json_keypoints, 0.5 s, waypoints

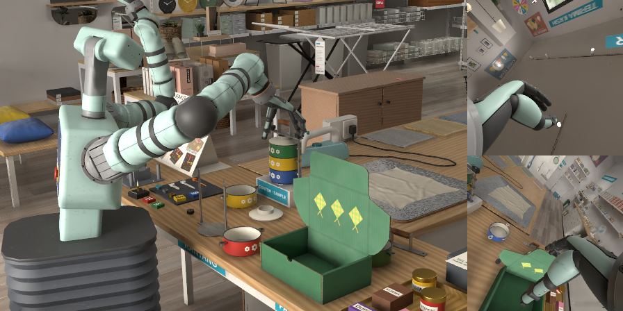R 519 -220 365, 0 0 -100, 100 0 0, 81, tips 13 -10 103, 18 89 104, 3 90 105. L 186 440 785, -4 -19 98, 76 -65 -9, 19, tips 13 -24 105, 18 -55 106, 4 -55 105. Base. Camera -42 -1782 812, 25 92 -29, 96 -27 -4
{"right": {"points": [519.0, -220.0, 484.6, 468.7, -220.0, 364.6, 569.3, -220.1, 364.6], "thumb": [12.6, -10.3, 103.3], "index": [17.8, 89.0, 104.3], "middle": [3.4, 89.6, 105.3]}, "left": {"points": [191.2, 462.7, 667.2, 201.1, 427.8, 783.2, 171.6, 452.9, 786.8], "thumb": [12.9, -23.8, 104.7], "index": [17.6, -55.5, 105.7], "middle": [3.6, -55.0, 105.4]}, "base": [0.0, 0.0, 0.000]}

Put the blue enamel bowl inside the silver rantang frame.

{"right": {"points": [519.4, -219.6, 484.3, 469.0, -219.7, 364.3, 569.6, -219.8, 364.2]}, "left": {"points": [309.2, 406.4, 666.1, 397.0, 323.6, 680.7, 388.6, 330.4, 718.1], "thumb": [12.8, -23.6, 104.7], "middle": [3.6, -54.1, 104.9]}, "base": [0.0, 0.1, 0.000]}
